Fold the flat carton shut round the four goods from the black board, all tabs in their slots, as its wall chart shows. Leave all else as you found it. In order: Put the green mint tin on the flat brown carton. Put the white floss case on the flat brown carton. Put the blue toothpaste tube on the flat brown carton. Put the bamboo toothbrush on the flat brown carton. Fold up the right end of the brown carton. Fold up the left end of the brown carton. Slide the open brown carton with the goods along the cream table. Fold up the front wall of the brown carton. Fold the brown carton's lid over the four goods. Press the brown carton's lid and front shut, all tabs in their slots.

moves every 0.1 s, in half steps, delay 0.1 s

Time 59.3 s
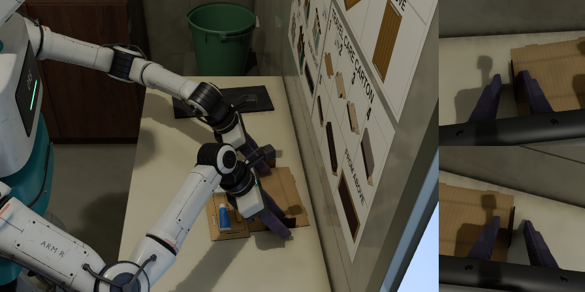C540 R542708427557582508514500401045e464669360 L535708477556582508514500401017e443661523

hold
hold
hold
hold
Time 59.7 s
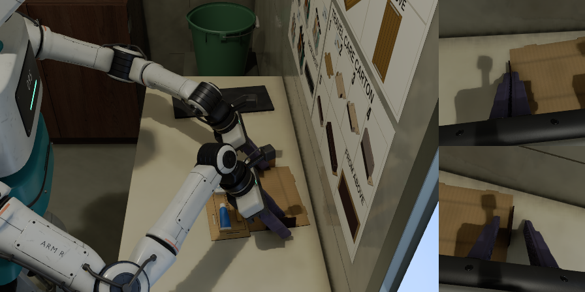C540 R542708427557582508514500401045e464669360 L535708477556582508514500401002e443661523

hold
hold
hold
hold
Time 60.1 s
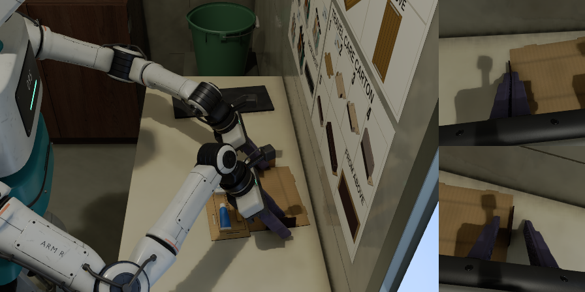C540 R542708427557582508514500401045e464669360 L535708477556582508514500401002e443661523

hold
R498500500
L498502498
hold
